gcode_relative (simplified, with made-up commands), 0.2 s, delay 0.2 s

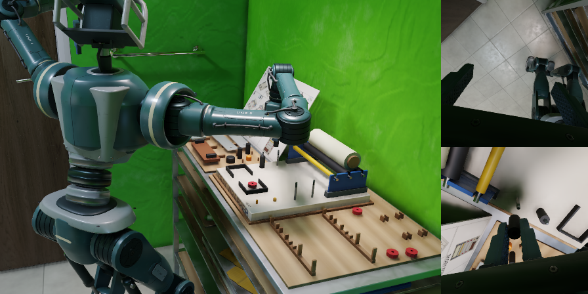R 407 -372 138, 0 0 -100, -100 -5 0, 16. L 356 412 328, 0 0 -100, 0 -100 0, 110. Base. Camera -857 -905 640, 80 47 -37, 52 -86 3

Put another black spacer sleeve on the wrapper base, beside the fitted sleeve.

T1 G91 G1 X-0.8 Y-1.0 Z0.6 A0.0 B0.0 C0.0 S8.3
